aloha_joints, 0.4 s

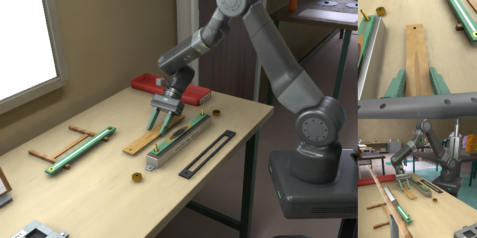R joints 33 47 79 55 66 61, 560 -176 21, 42 62 -67, 83 -56 0, 45. Torso joints 410. Base. Camera 458 975 705, 2 -87 -49, -100 0 -3
[0.581, 0.826, 1.383, 0.953, 1.149, 1.071, 0.41, 0.410, 0.000, 0.000, 0.000]

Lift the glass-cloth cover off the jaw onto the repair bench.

[0.581, 0.836, 1.380, 0.955, 1.147, 1.065, 0.55, 0.410, 0.000, 0.000, 0.000]
